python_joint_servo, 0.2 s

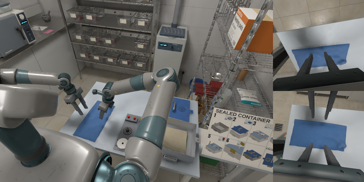R joints 99 9 -118 102 -87 45 4, 534 98 83, 1 30 -95, 100 -6 -1, 50. L joints 92 56 -109 115 94 -60 -35, 528 245 82, -2 -28 -96, 100 -1 -1, 50. Torso joints 768. Base. Camera -52 -285 912, 71 19 -68, 27 -96 2
right.servo_j([1.730, 0.162, -2.059, 1.788, -1.521, 0.782, 0.072])
right.gripper.move(0.050)
left.servo_j([1.607, 0.974, -1.909, 2.001, 1.632, -1.051, -0.609])
left.gripper.move(0.050)
torso.move(0.768)
base.move(0.000, 0.000, 0.000)

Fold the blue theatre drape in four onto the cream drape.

right.servo_j([1.732, 0.157, -2.063, 1.799, -1.534, 0.784, 0.066])
left.servo_j([1.599, 0.973, -1.904, 1.985, 1.635, -1.041, -0.659])
